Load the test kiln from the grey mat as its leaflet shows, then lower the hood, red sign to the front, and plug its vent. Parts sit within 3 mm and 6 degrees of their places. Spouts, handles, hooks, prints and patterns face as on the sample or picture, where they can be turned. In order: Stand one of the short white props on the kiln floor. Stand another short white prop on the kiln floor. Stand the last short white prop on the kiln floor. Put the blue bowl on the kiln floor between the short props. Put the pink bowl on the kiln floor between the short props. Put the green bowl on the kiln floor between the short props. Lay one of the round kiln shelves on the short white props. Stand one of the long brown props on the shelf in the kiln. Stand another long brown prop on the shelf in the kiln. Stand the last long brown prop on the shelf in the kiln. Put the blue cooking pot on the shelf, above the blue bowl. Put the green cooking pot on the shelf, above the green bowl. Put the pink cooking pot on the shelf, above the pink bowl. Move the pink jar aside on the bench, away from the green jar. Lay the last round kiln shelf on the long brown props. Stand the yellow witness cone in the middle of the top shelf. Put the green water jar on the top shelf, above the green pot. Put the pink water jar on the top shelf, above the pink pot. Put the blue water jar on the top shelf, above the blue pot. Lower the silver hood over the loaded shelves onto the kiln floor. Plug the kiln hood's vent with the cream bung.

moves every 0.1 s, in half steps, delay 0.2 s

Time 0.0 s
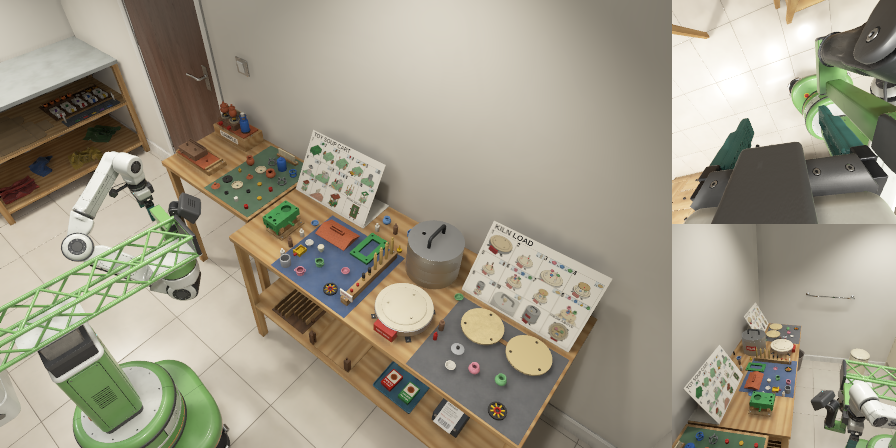C545 R307813588500600500565500424094e268794527

hold
R500498500
R500494500e500494500
R500486500e500486500
R500480500e500478500
R500474500e500474500
R500468500e500468500
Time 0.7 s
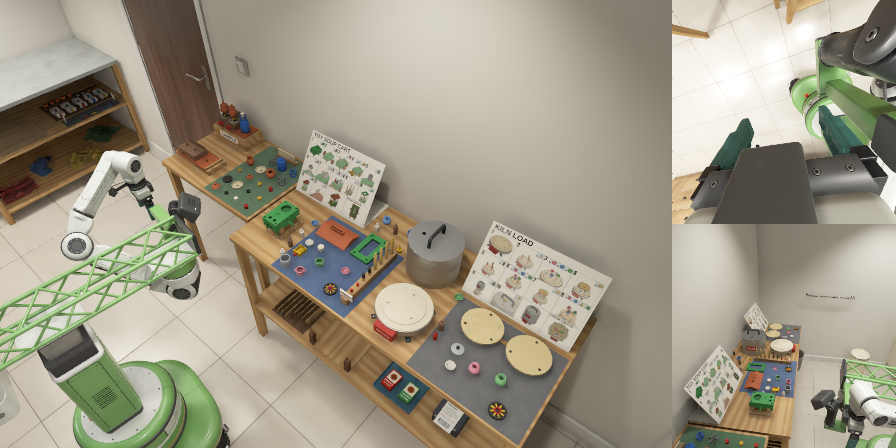C545 R307811588500600500565500424094e268792527

R500460500e500462500
R500456500e500458500
R500450500e502456502
R500450500e502456502
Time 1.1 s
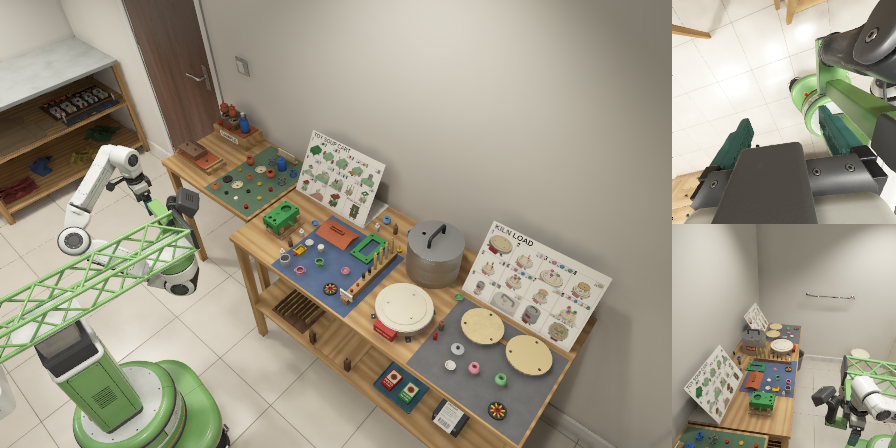C545 R307803588500600500565500424094e268784527

R500454500e500458500
R500460498e500460500
R500462498e500462500
R500462500e500462500
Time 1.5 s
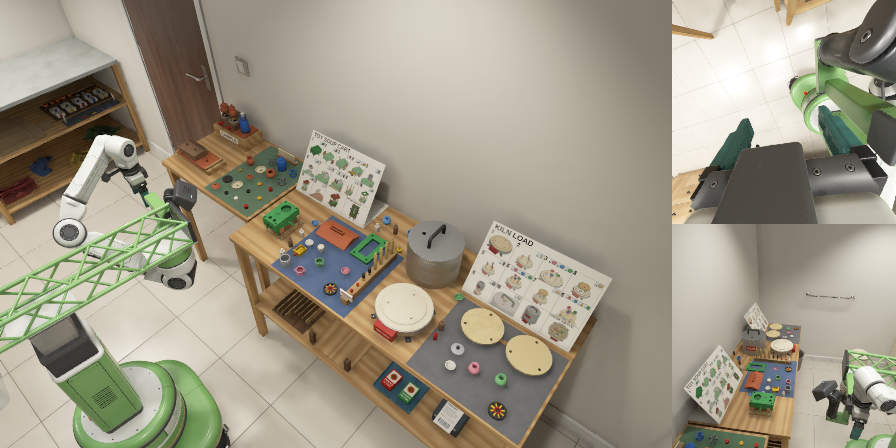C545 R307792588500600500565500424094e268774528

R500460500e500460500
R500458500e500458500
R500458500e500458500
R500460500e500460500
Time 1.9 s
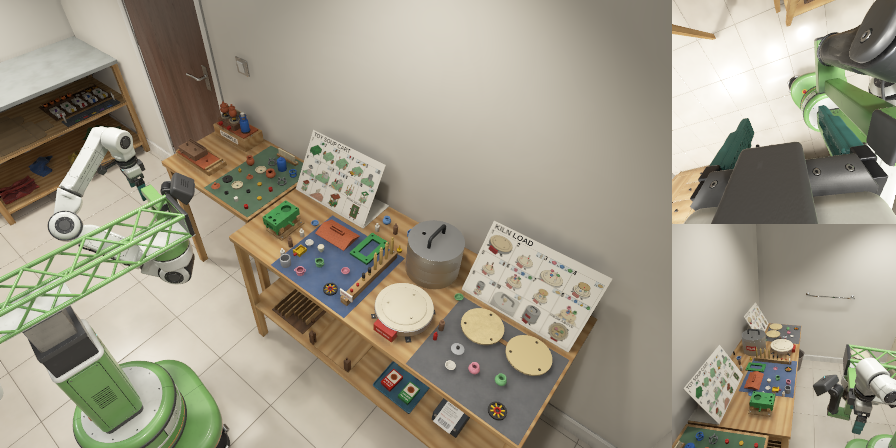C545 R307784588500600500565500424094e268766528

R500462500e500462500
R500462500e500462500
R500460500e500460500
R500460500e500460500
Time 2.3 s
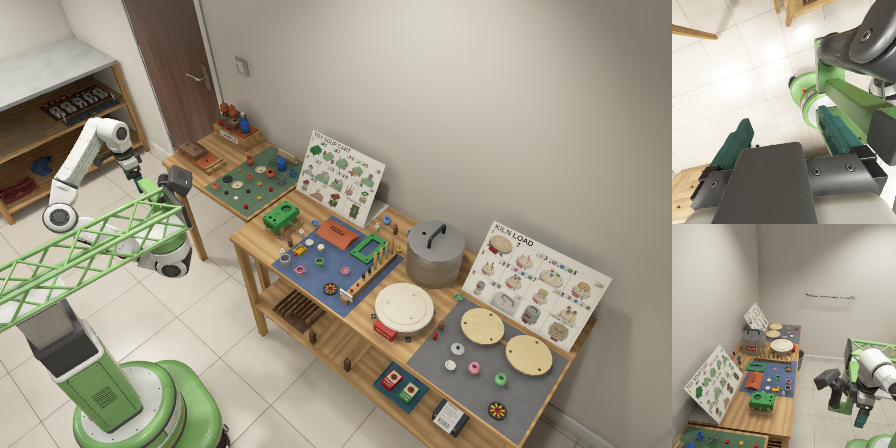C545 R307776588500600500565500424094e268757528

R500460500e500460500
R500462500e500460500
R500460498e498460500
R500456498e500458500
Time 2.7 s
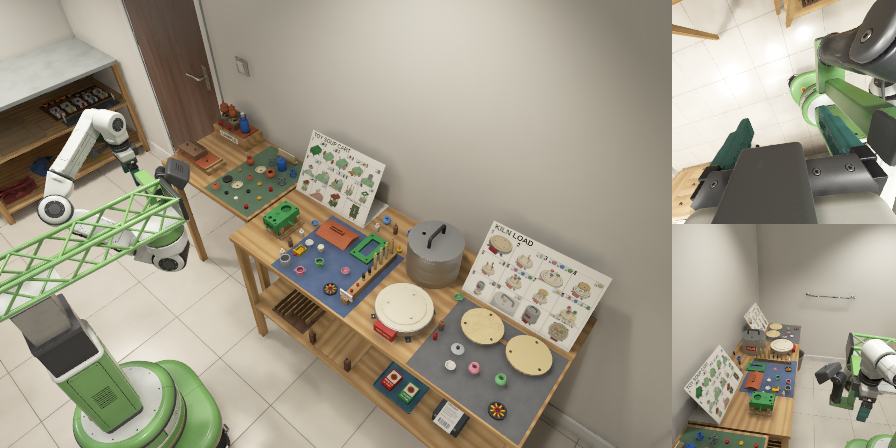C545 R307766588500600500565500424094e269748528

R500456500e500458500
R500456500e500458500
R500458500e500458500
R500460500e500458500
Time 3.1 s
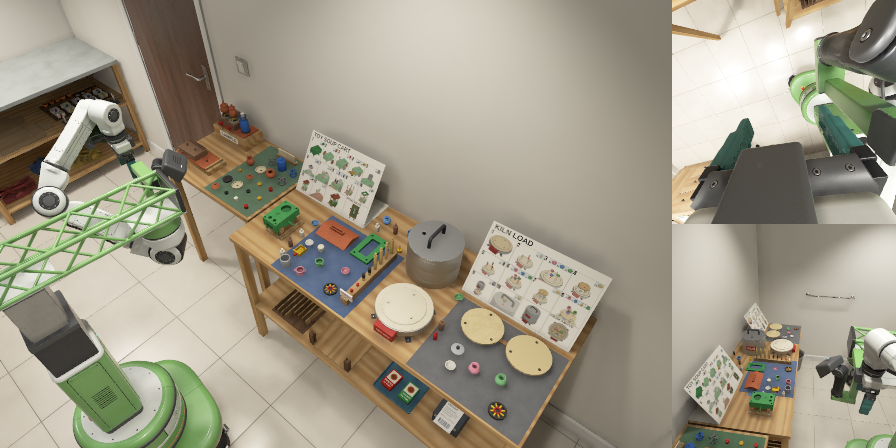C545 R307758588500600500565500424094e268739528

R500458500e500458500
R500458500e500458500
R500458500e500458500
R500456500e500458500
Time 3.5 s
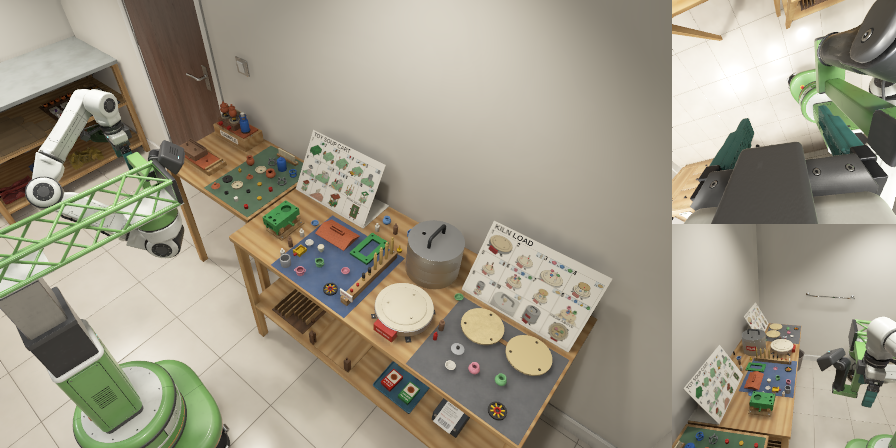C545 R307747588500600500565500424094e268730528

R500460500e500460500
R502460500e500460500
R500460498e500460500
R500458498e500460500
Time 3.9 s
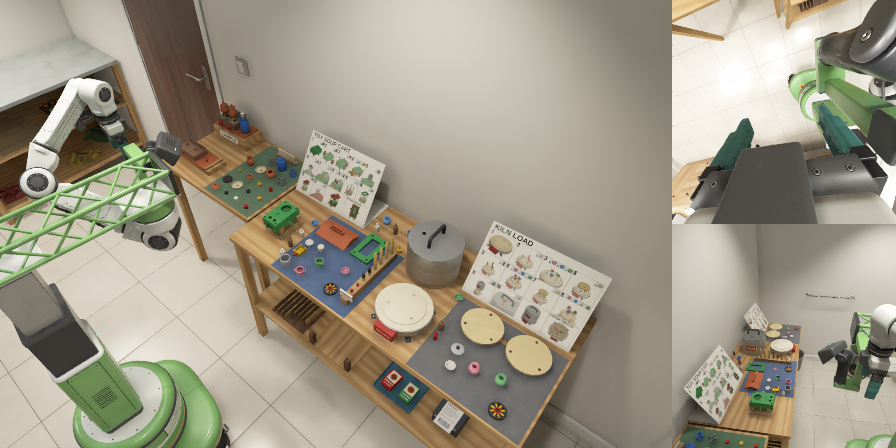C545 R307740588500600500565500424094e268721528

R500460500e500460500
R500460500e500460500
R500460500e500460500
R500460500e500460500
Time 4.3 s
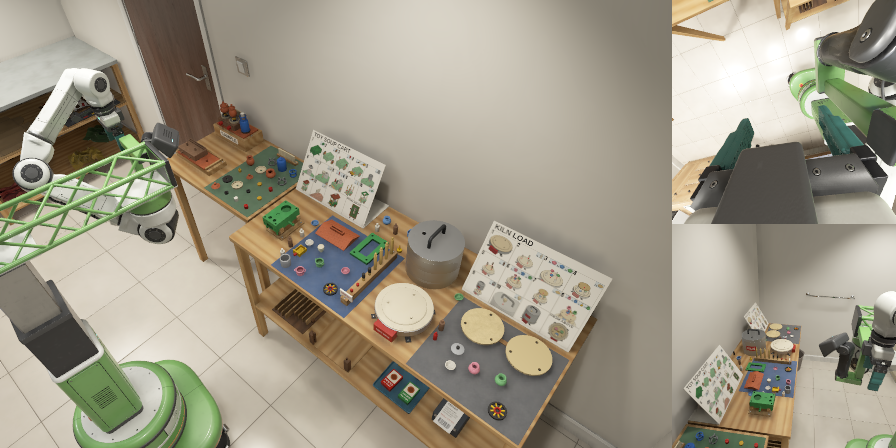C545 R307730588500600500565500424094e268712528

R500458500e500460500
R500460500e500460500
R500462500e500460500
R500464500e498462498
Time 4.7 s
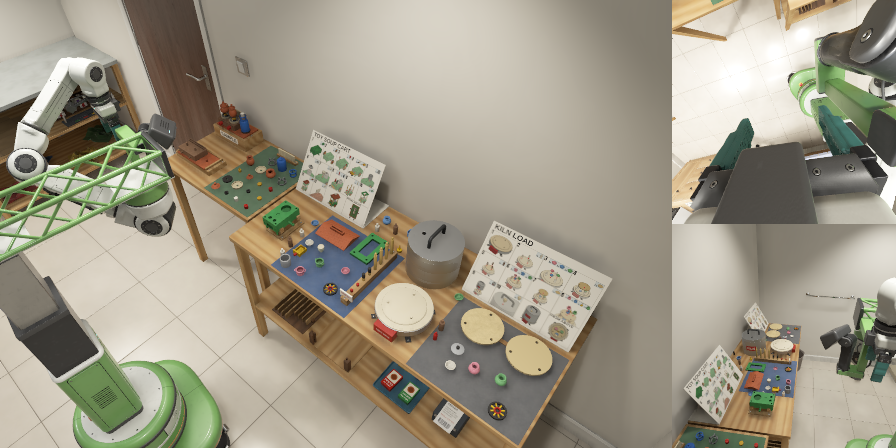C545 R307722588500600500565500424094e268704528

R500468500e498464498
R500474500e498470498
R500482500e498480498
R500488498e498488500
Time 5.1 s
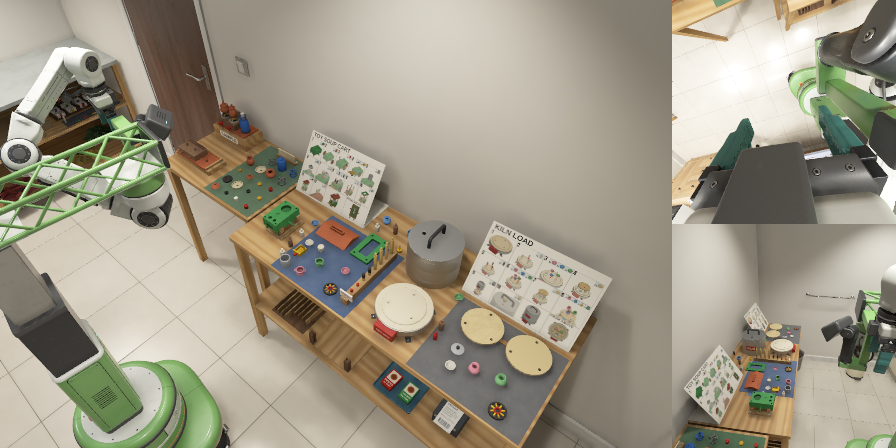C545 R307715588500600500565500424094e268696527

Re500496500
hold
hold
hold
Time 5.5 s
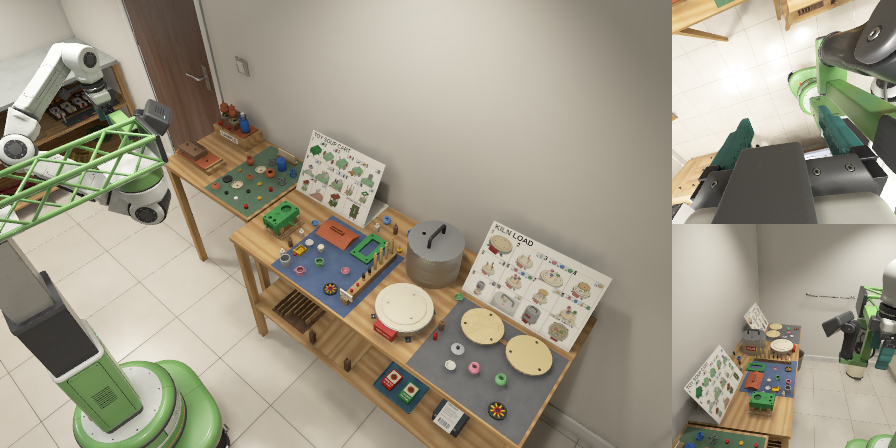C545 R307713588500600500565500424094e268695527

hold
hold
B502496501
B506488502
B511479504
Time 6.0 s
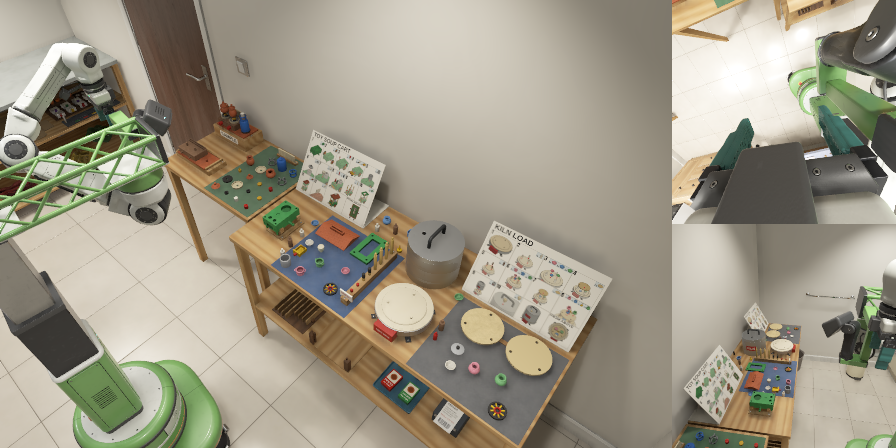C545 R307713588500600500566500424094e269695527

B515471506
B519463507
B522457508
B525452509
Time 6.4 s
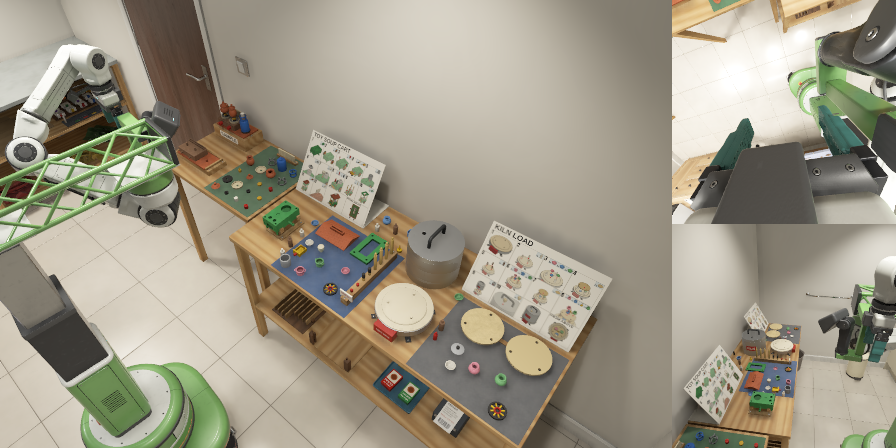C545 R321713582500600500567500426094e281695521

B528447510
B530444510
B531442511
B531441511
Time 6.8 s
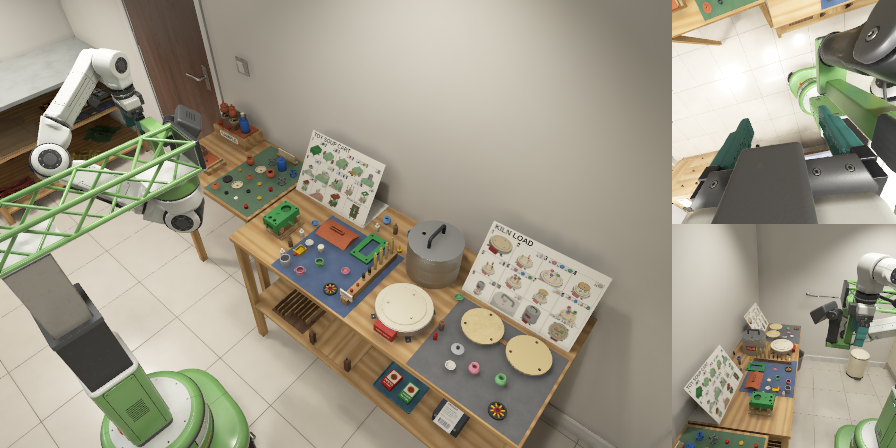C545 R340713575500600500569500428094e304695512

B530441511
B529443511
B528447510
B526451509
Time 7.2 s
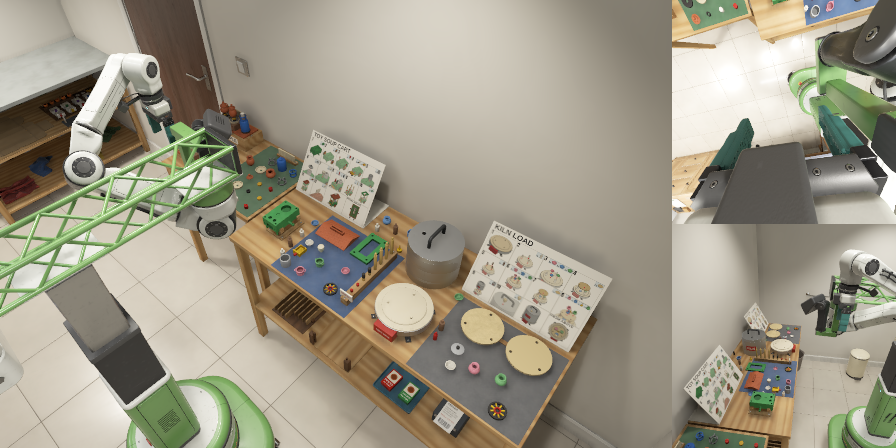C545 R364713566500600500571500430094e330695502

B523456508
B520463507
B516470506
R498500502 B511478505
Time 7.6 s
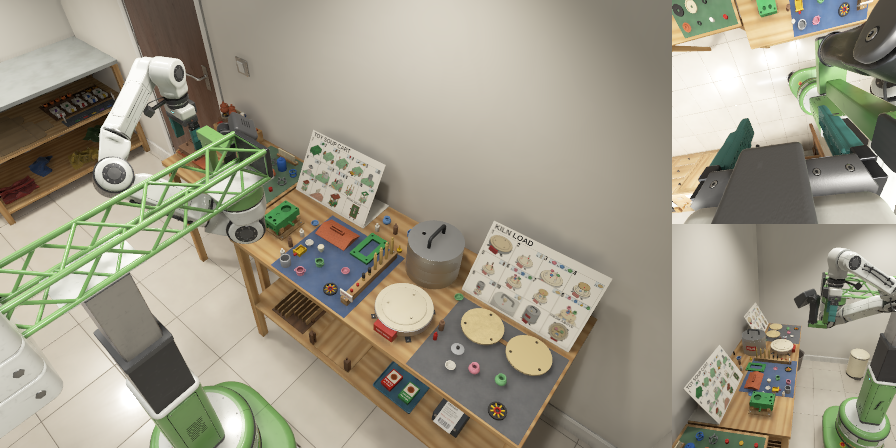C545 R384713559500600500573500432094e350695495

B507486503
hold
hold
hold
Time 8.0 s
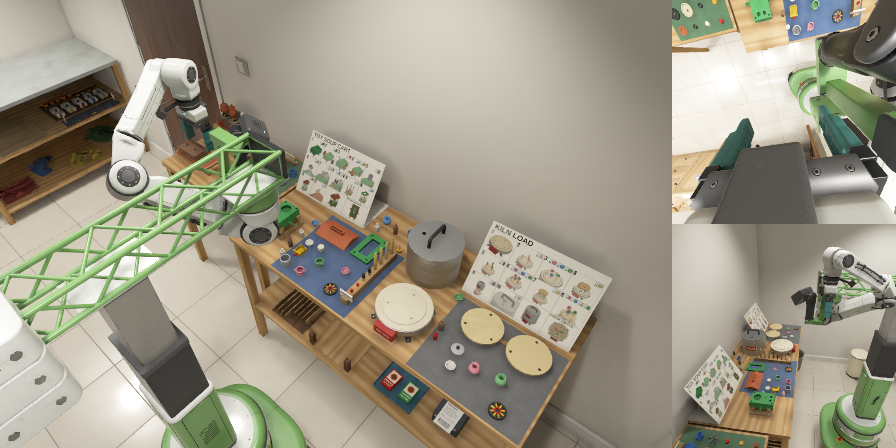C545 R389713558500600500574500433094e357695493

hold
hold
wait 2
R502502502
R504506506500502498500
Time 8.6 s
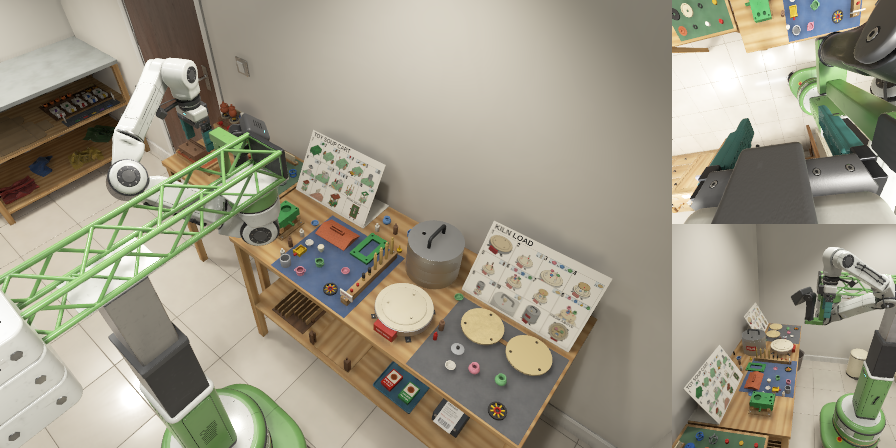C545 R388713558500600500574500433094e357695493

R510510512502506494500
R514516518502508492500
R520522524502510490500
R528528528504512486500
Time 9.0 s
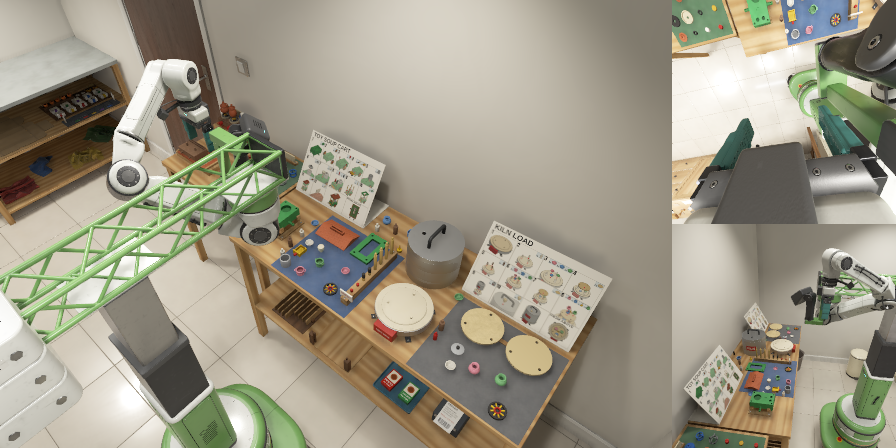C545 R390715561504600501571498430094e355697496

R536534532504514482500
R546538538502518480500e482536544
R556542543502520478500e483538552
R566546541502520474500e483548562
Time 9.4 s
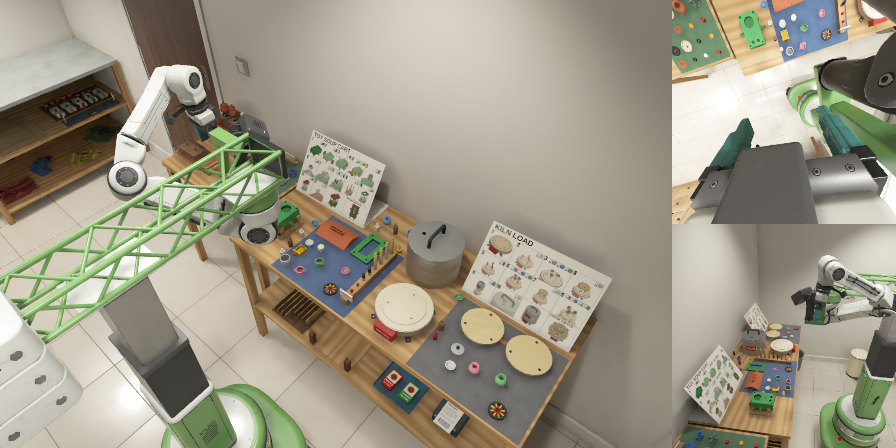C545 R398723568516599502563491423094e351704504

R578548539502522470500e483558568
R590550539500524468500e489562576
R600552533498526466500e495566582
R612552525494526464500e501574588
